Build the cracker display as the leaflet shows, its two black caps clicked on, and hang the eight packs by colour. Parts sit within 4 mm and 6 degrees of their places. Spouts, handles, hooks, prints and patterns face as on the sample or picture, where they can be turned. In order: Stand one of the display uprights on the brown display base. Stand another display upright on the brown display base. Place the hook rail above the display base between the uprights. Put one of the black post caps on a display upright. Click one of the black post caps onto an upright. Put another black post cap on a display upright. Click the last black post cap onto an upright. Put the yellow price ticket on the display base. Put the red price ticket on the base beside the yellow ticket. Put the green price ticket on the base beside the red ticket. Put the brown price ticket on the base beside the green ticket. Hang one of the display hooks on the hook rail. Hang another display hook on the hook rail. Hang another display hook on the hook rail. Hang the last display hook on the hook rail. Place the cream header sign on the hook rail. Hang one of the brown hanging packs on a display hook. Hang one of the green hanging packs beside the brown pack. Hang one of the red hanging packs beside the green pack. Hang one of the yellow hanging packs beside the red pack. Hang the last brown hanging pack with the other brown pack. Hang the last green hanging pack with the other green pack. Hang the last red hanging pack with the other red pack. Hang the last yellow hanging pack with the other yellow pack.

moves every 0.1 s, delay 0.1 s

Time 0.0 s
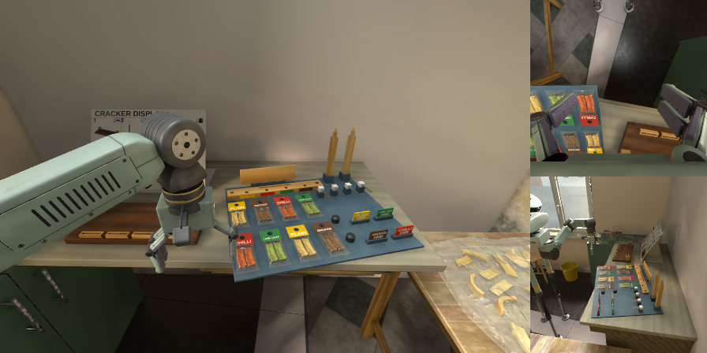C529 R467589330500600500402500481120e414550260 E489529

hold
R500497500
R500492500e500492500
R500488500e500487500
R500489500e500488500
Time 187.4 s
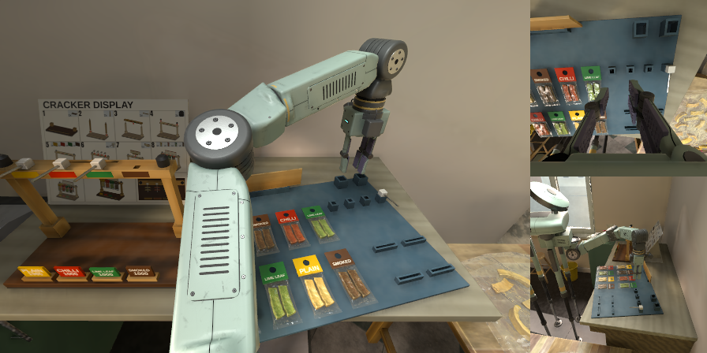C535 R556580376500600500599501516032e487543329 E480536

R553518515501498500500
R550523515501498500500
R545526513501498500500
R530528510501498499500
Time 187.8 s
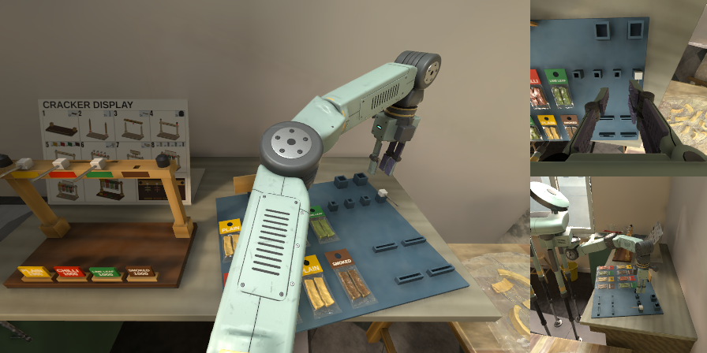C535 R581588383500600499598501520032e513549329 E480536

R517527506
R507523504
R503516501
R500508500
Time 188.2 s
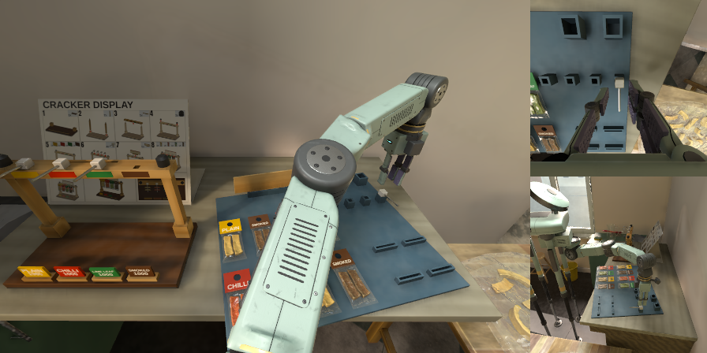C535 R591598385500600500598500522032e523556329 E480536

hold
hold
hold
hold
R500505501
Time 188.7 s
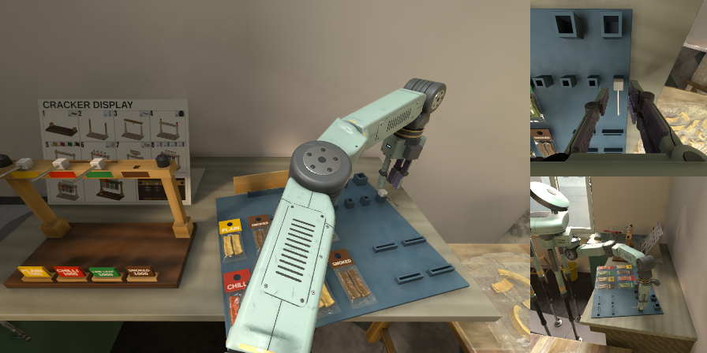C535 R591601385500600500598500522032e522556329 E480536

R500511502
R499517502500501501500
R499520502
R500517501
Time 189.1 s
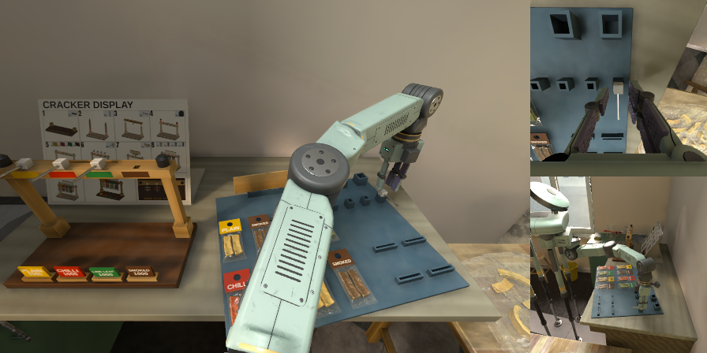C535 R591603386500600500598500522032e521558330 E480536

R500511500
R500505499
hold
hold
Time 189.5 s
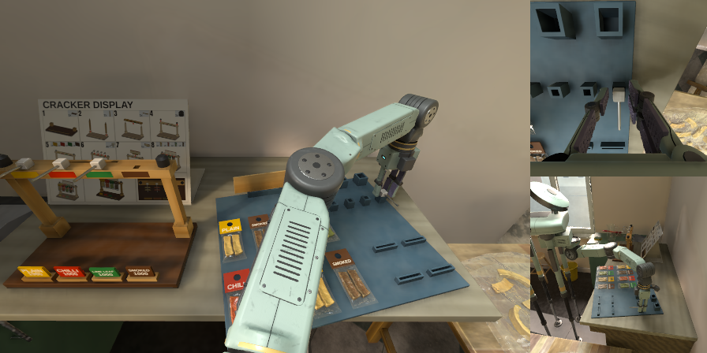C535 R590610386500600500598500521032e520560331 E480536

R500500500500500500476
hold
hold
hold
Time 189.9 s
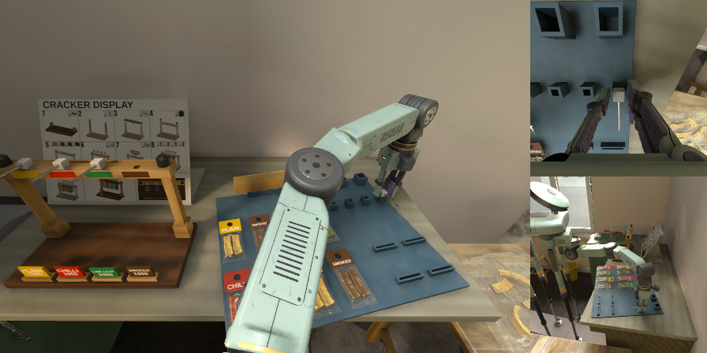C535 R590610386500600500598500521024e520560331 E480536

hold
hold
hold
hold
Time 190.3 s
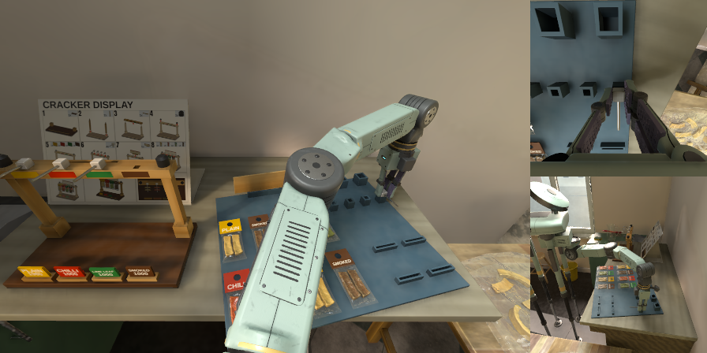C535 R591610386500600500598500521018e520560331 E480536

hold
hold
R500493500
R500484500
R499473500
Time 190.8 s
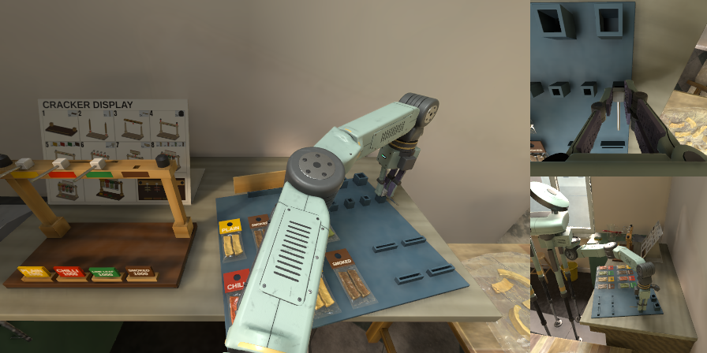C535 R590608386500600500598500521018e520560331 E480536

R497467499
R492465499
R486466497
R474467495500501500500
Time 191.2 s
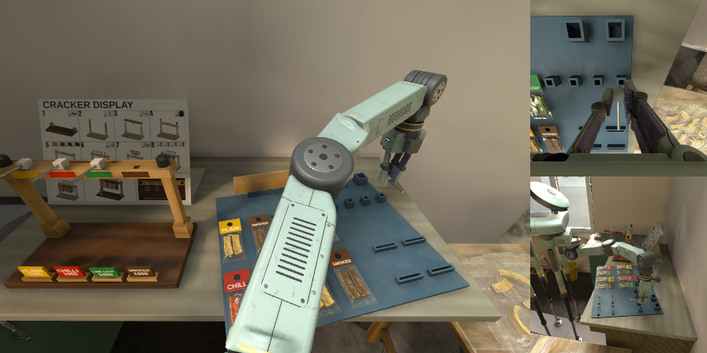C535 R588595386500600501598500521018e522554329 E480536

R464467492
R456469490499501500500e452476500
R453471489499502500500
R452473489
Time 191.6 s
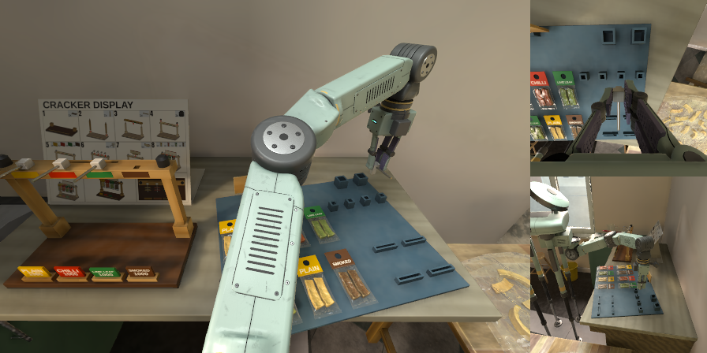C535 R573581382500600501598500519018e507546329 E480536

R451474489499502500500
R451476489500502500500
R450477489501502501500
R450478489501502501500
